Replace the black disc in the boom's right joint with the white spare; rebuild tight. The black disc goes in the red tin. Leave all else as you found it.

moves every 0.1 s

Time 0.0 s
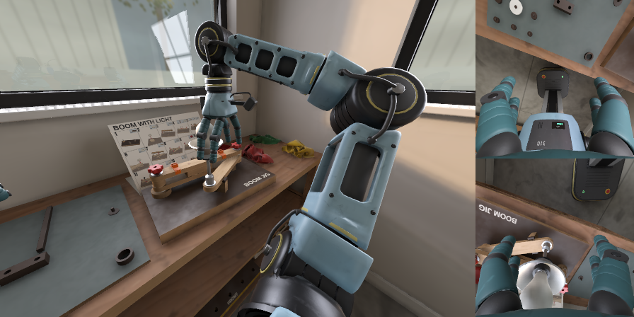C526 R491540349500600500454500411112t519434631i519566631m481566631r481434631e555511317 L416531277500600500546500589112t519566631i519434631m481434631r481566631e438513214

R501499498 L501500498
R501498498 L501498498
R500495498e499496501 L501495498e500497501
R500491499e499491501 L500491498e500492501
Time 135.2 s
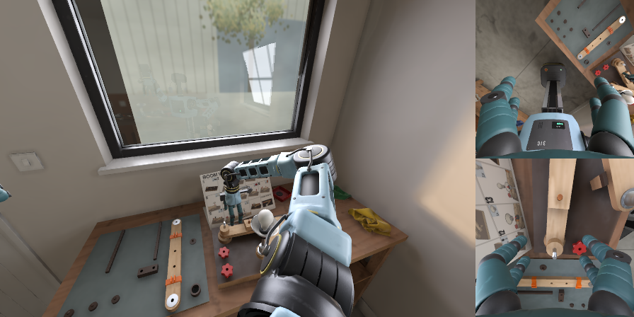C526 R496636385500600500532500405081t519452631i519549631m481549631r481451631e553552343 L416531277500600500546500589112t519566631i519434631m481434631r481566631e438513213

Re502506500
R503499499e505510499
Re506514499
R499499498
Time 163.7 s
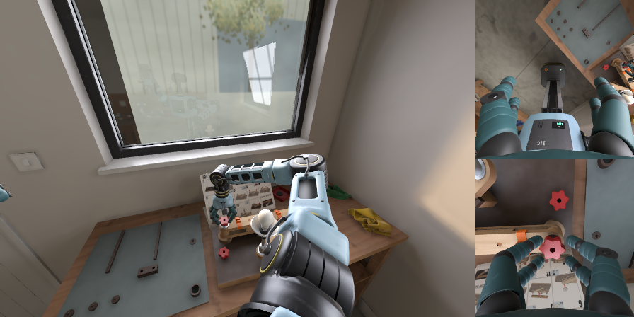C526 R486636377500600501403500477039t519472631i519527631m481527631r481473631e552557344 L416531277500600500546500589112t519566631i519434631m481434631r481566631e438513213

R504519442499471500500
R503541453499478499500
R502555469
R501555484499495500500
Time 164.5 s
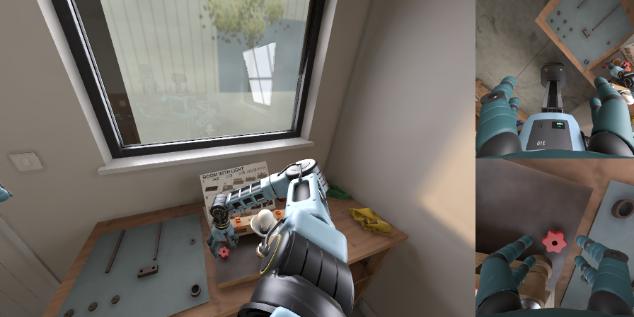C526 R486658360500600500413500452063t519460631i519539631m481540631r481460631e551563345 L416531277500600500546500589112t519566631i519434631m481434631r481566631e438513213

hold
hold
hold
R500503499500504500500t500505500i500495500m500495500r500505500
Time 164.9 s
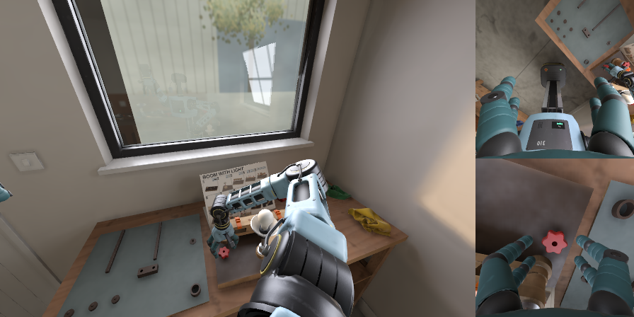C526 R486658360500600500413500452063t519460631i519539631m481540631r481460631e551564345 L416531277500600500546500589112t519566631i519434631m481434631r481566631e438513213

R500507499500508500500
R501510499500511500500t500505500i500495500m500495500r500505500
R501511500500511500500t500505500i500495500m500495500r500505500
R500511500t500505500i500495500m500495500r500505500
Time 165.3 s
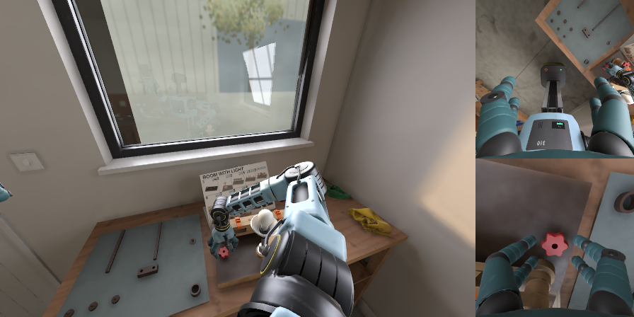C526 R486661360500600500408500461052t519466631i519534631m481535631r481465631e550566345 L416531277500600500546500589112t519566631i519434631m481434631r481566631e438513213

R500511499501504500500t500505500i500495500m500495500r500505500
R500510499t500505500i500495500m500495500r500505500
R501510498t500505500i500495500m500495500r500505500
R501507499t500505500i500495500m500495500r500505500
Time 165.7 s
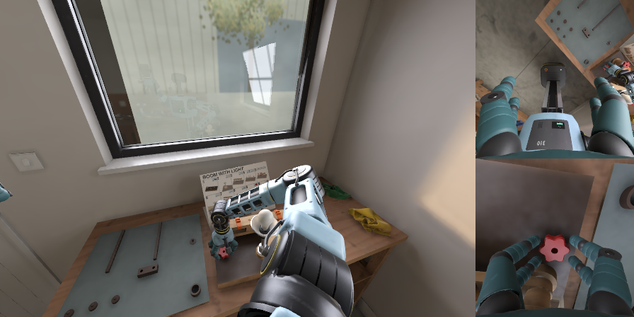C526 R486665361500600500407500464040t519472631i519529631m481529631r481471631e549569345 L416531277500600500546500589112t519566631i519434631m481434631r481566631e438513213

Rt500505500i500495500m500495500r500505500
Rt500505500i500495500m500495500r500505500
Rt500505500i500495500m500495500r500505500
Rt500504500i500495500m500495500r500505500
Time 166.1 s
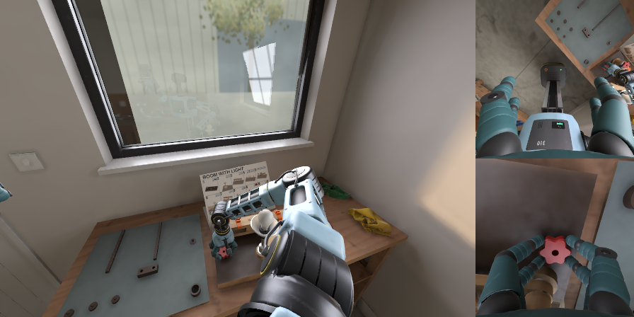C526 R486666361500600500407500464029t519478631i519524631m481524631r481477631e549569345 L416531277500600500546500589112t519566631i519434631m481434631r481566631e438513213

Rt499500500i500499500m500495500r500505500
Rt500499500m500501500r500505500
R500497498t500503499i500495499m500496499r500504499
R500486498t500508498i500489497m500491497r500508497
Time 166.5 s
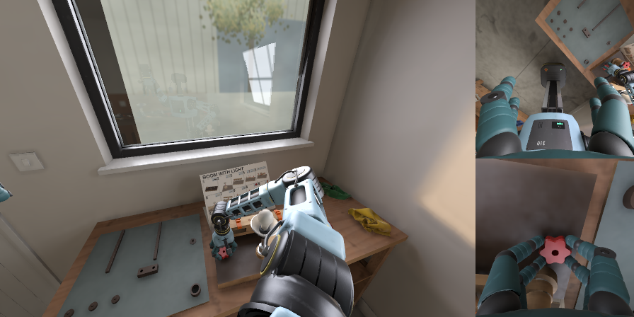C526 R486666361500600500407500464029t519478631i519523631m481523631r481479631e549569345 L416531277500600500546500589112t519566631i519434631m481434631r481566631e438513213

R500471499t500510497i500485495m500485495r500513495
R501453499
R501439500m500487496
R502431507499498500500
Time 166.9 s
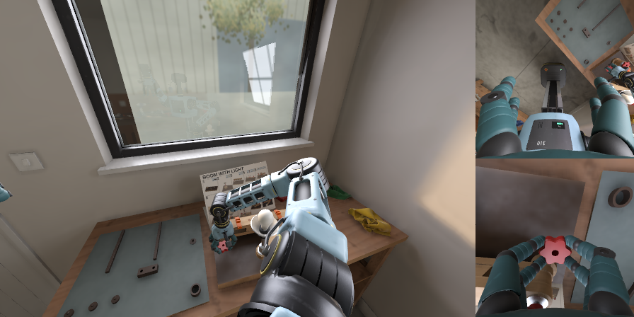C526 R486653361500600501407500464026t519480631i519522631m481522631r481480631e552560345 L416531277500600500546500589112t519566631i519434631m481434631r481566631e438513213

R505431518499495500500
R509447538499487500500
R515466554500478500500
R530483560500472500500
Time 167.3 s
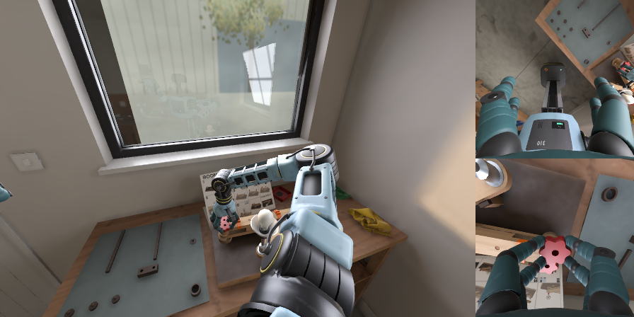C526 R489635372500600500412500453026t519480631i519522631m481522631r481480631e554551343 L416531277500600500546500589112t519566631i519434631m481434631r481566631e438513214

R545492556500469500500
R560496543500469500500e512483490
R570498531501470500500
R575498522501472500500
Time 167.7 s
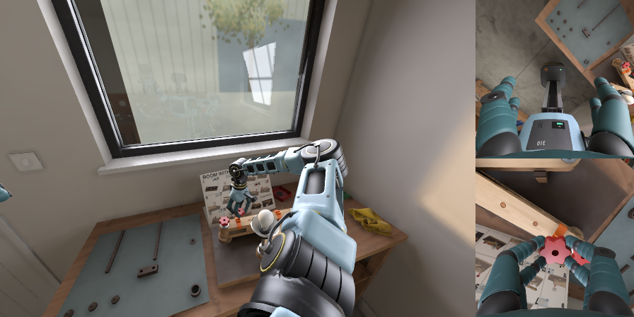C526 R506633387499600499434499425026t519480631i519522631m481522631r481480631e558546339 L416531277500600500546500589112t519566631i519434631m481434631r481566631e438513213

R577499518501471499500
R575500515501465499500
R574502513501457499500
R573503511501451499500
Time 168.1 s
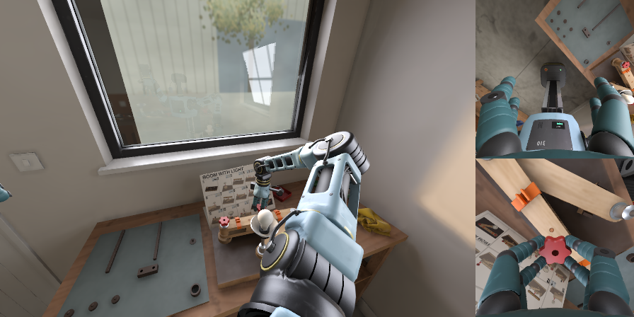C526 R531634394499600500468500405026t519480631i519522631m481522631r481480631e563540335 L416531277500600500546500589112t519566631i519434631m481434631r481566631e438513213

R572504510501448499500
R571504509501447500500
R568505508500448500500
R557504506500456499500e510516497
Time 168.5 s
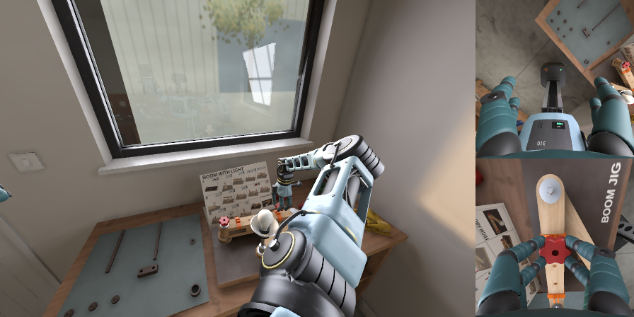C526 R555635398499600500527500404026t519480631i519522631m481522631r481480631e567542331 L416531277500600500546500589112t519566631i519434631m481434631r481566631e438513213

R544503504501466499500
R526501502501479499500
hold
hold
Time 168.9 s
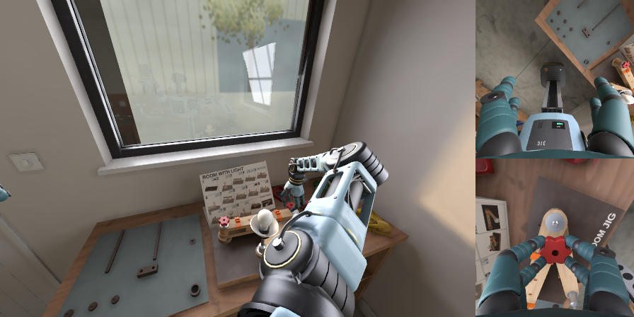C526 R566636399499600500555500417026t519480631i519522631m481522631r481480631e569545330 L416531277500600500546500589112t519566631i519434631m481434631r481566631e437513213

hold
hold
hold
R507500503
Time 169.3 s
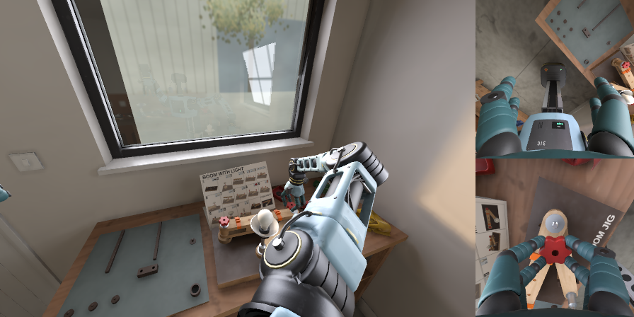C526 R567636399500600500556500417026t519480631i519522631m481522631r481480631e569545331 L416531277500600500546500589112t519566631i519434631m481434631r481566631e438513213

R514501508
R518501510
R517502510
R511505506
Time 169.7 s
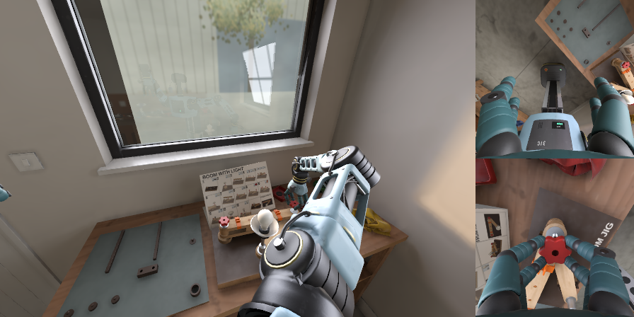C526 R572637403500600500556500417026t519480631i519522631m481522631r481480631e568549333 L416531277500600500546500589112t519566631i519434631m481434631r481566631e438513213

R506508502
R502510500
R501510499
R500507498
